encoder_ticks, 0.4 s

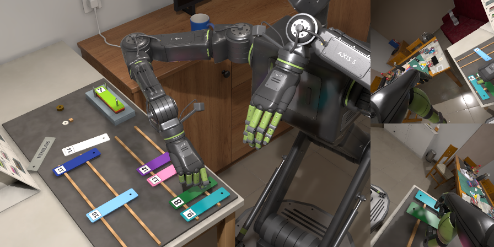R joints 83 56 -88 120 93 -53 -15, 393 -114 891, 0 -1 -100, 25 97 -1, 30, tips 16 16 107, 16 79 107, 6 43 74, -10 40 66, -22 39 60. L joints 131 36 -79 115 98 -101 81, 367 93 1191, 0 0 -100, -100 0 0, 96, tips 15 12 123, 21 -106 124, 4 -106 125, -13 -107 122, -28 -104 102. Torso joints 365. Base. Camera 1088 570 1945, -53 -54 -65, -67 74 -6
2987,2683,1046,3409,3105,1446,1879,30,16,16,107,16,79,107,6,43,74,-10,40,66,-22,39,60,3533,2453,1153,3359,3168,900,2966,96,15,12,123,21,-106,124,4,-106,125,-13,-107,122,-28,-104,102,365,0,0,2048

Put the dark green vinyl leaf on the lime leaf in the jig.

2983,2659,1042,3395,3106,1451,1862,30,16,16,107,16,79,107,6,44,74,-10,40,66,-21,39,60,3533,2454,1153,3361,3168,900,2968,96,15,12,123,21,-106,124,4,-106,125,-13,-107,122,-28,-104,102,366,0,0,2048
